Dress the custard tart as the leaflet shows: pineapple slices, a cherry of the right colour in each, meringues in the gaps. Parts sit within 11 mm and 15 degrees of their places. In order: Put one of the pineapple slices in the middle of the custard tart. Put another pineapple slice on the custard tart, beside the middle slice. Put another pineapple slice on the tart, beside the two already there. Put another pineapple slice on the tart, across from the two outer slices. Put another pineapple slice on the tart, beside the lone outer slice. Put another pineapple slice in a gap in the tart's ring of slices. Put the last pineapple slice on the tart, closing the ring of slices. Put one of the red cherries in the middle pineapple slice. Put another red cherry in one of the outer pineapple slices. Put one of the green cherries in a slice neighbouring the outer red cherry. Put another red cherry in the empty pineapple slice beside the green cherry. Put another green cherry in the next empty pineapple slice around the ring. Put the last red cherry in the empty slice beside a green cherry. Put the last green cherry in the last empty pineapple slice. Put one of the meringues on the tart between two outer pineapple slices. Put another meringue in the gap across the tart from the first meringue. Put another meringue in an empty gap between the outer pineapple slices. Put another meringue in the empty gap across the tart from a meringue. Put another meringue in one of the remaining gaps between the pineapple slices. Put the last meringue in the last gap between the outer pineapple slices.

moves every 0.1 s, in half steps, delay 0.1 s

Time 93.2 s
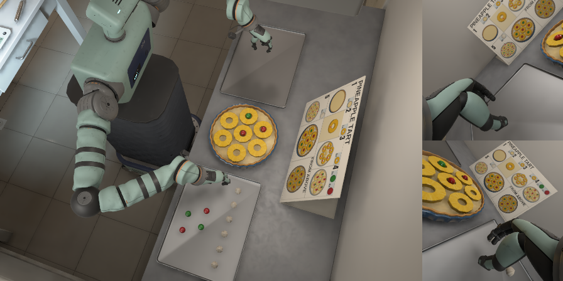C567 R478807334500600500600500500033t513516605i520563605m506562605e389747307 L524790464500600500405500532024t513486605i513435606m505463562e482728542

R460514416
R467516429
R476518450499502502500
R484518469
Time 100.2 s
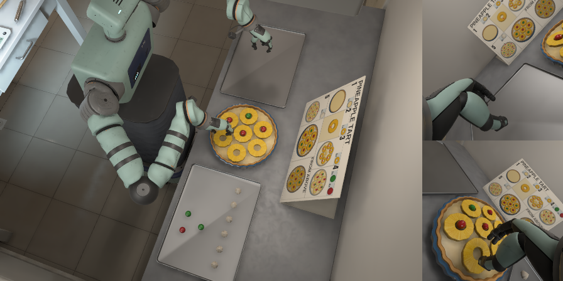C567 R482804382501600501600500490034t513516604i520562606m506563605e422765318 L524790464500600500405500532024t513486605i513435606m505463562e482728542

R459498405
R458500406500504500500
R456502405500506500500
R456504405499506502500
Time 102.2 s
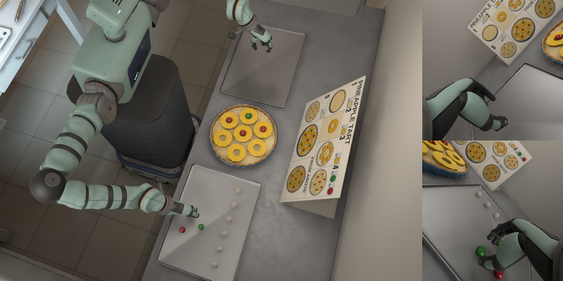C567 R452813312500600500597500476033t512517604i520562606m506562605e372723313 L524790464500600500405500532024t513486605i513435606m505463562e482728542

R499522502t500505500i500493500m500494500
R499516502t500504500i500493500m500494500
R497508503t500504500i499493500m500495500
R497500503t500504500i499493500m500494500
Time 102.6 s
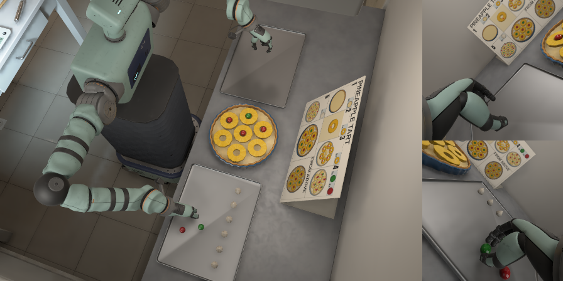C567 R452818312500600500597500477020t513522604i521553606m505556606e372727311 L524790464500600500405500532024t513486605i513435606m505463562e482728542

Rt500499500i499498499m500494500
Ri500499499m500494500
Rt501504499i500495499m500499499
Rt501508499i500495499
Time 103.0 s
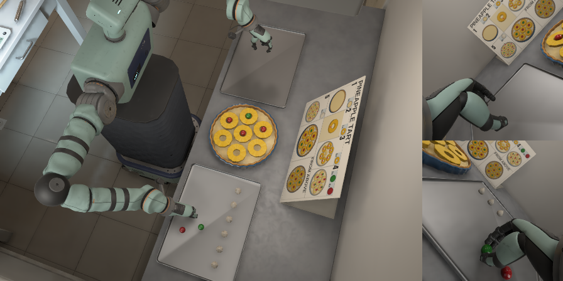C567 R452818312500600500597500476016t512522605i520550606m505551606e372727311 L524790464500600500405500532024t513486605i513435606m505463562e482728542

hold
Rt500506499m500499499
hold
R499496502
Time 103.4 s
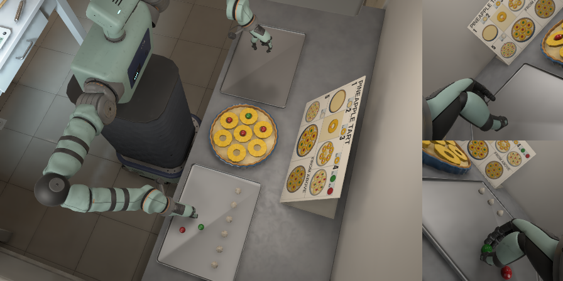C567 R452818312500600500597500476014t512523605i521549606m505551605e372727311 L524790464500600500405500532024t513486605i513435606m505463562e482728542

R499482502
R499464504
R507454523500498500500
R518452548
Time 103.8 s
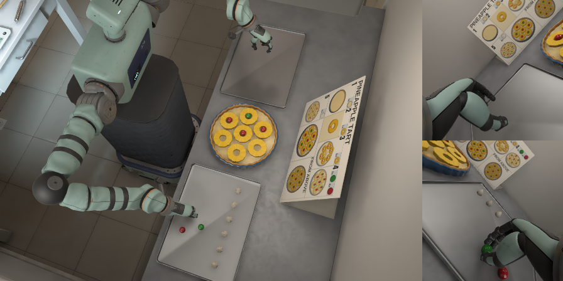C567 R452815312500600500597500476014t512523605i521549606m505551605e372724312 L524790464500600500405500532024t513486605i513435606m505463562e482728542

R529460572500496500500
R538468590
R541476598500496500500
R543482599502496501500t502506499i499496499m500499500e550582476
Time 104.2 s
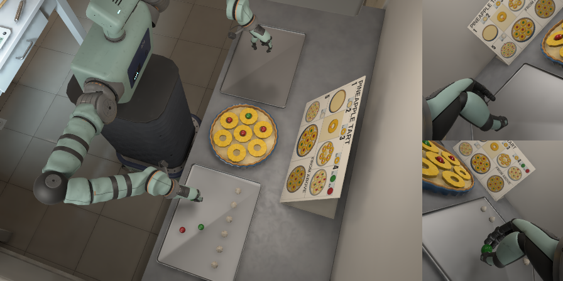C567 R458807326500600500598500479014t512523605i521549606m505551605e374726311 L524790464500600500405500531024t513486605i513435606m505463562e482728542

R543486602503496500500e565588480
R543488602501496498500e583592490
R542490601498496499500
R541496602500496500500
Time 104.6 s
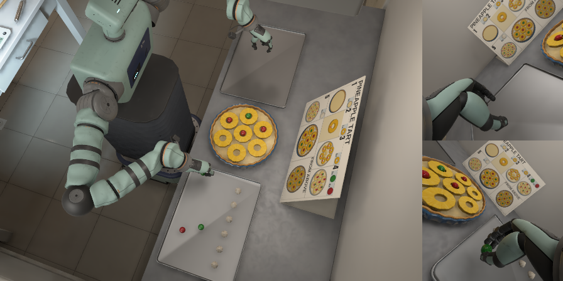C567 R468804348500600501598500481014t513523605i521549606m505551605e387745307 L524790464500600500405500532024t513486605i513435606m505463562e482727542

R545496601500496500500
R541500598498496499500
R535504590
R529508578501498498500
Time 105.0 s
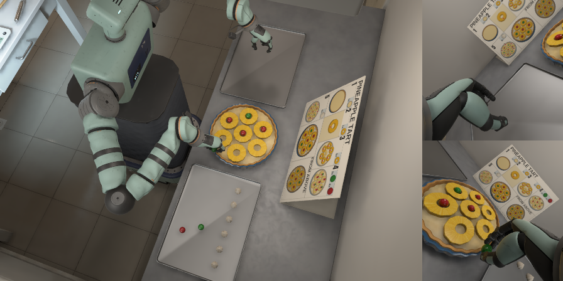C567 R478804370500600500599500484014t513524605i521549606m505551605e411761312 L524790464500600500405500531024t513486605i513435606m505463562e482728542

R523514555500498500500
R512516533500498500500
R503508515
hold
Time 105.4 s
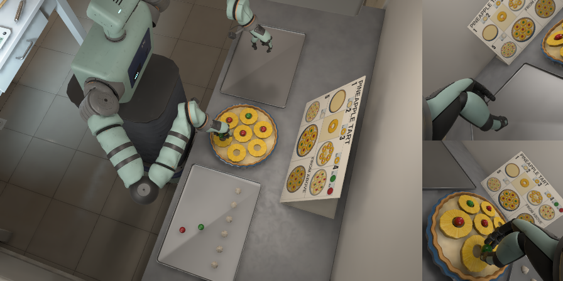C567 R483807383499600500599500485014t513524605i521549606m505551605e425769320 L524790465500600500405500532024t513486605i513435606m505463562e482728542

hold
R501510498
R504522498
R501524498
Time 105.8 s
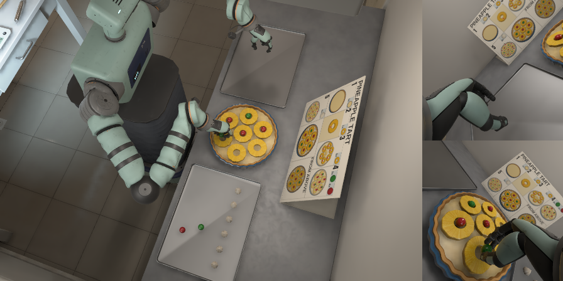C567 R484808384500600500599500486014t513524605i521549606m505551605e425770321 L524790464500600500405500532024t513486605i513435606m505463562e482728542

R498518499
R497508500
hold
hold
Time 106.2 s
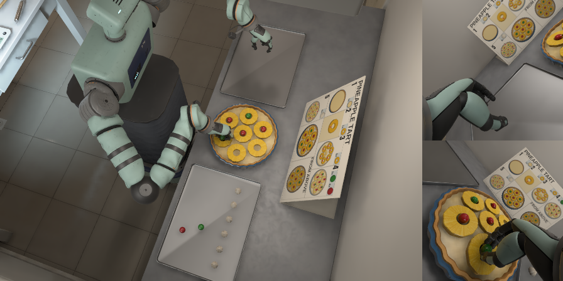C567 R484813383500600500599500486014t513524605i521549606m505551605e423772321 L524790464500600500405500532024t513486605i513435606m505463562e482728542

hold
Rt501504499i499496499
R497500500t500501500i500499500m500499500
Rt500499500i500501500m500501500
Rt500499500i500502500m500502500
